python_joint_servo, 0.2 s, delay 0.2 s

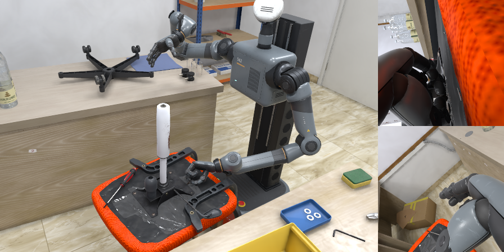R joints 36 66 6 127 -114 83 -62, 512 -141 1109, 49 77 -42, 74 -62 -27, 96, tips 17 -13 122, 29 106 124, 6 107 125, -18 107 121. L joints -11 29 -30 97 -46 -2 5, 534 154 626, 84 18 -51, -30 94 -18, 0, tips 17 -37 108, 25 -54 108, 6 -44 75, -13 -40 67. Torso joints 509. Camera 1092 1025 1584, -45 -71 -54, -86 52 3
right.servo_j([0.635, 1.152, 0.107, 2.223, -1.992, 1.457, -1.079])
right.gripper.move(0.096)
right.move_thumb(0.017, -0.013, 0.122)
right.move_index(0.029, 0.106, 0.124)
right.move_middle(0.006, 0.107, 0.125)
right.move_ring(-0.018, 0.107, 0.121)
left.servo_j([-0.193, 0.506, -0.531, 1.699, -0.805, -0.034, 0.079])
left.gripper.move(0.000)
left.move_thumb(0.017, -0.037, 0.108)
left.move_index(0.025, -0.054, 0.108)
left.move_middle(0.006, -0.044, 0.075)
left.move_ring(-0.013, -0.040, 0.067)
torso.move(0.509)

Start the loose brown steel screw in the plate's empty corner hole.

right.servo_j([0.635, 1.151, 0.106, 2.221, -1.993, 1.457, -1.080])
left.servo_j([-0.190, 0.502, -0.528, 1.692, -0.804, -0.030, 0.077])
left.move_thumb(0.017, -0.038, 0.107)
left.move_index(0.025, -0.056, 0.110)
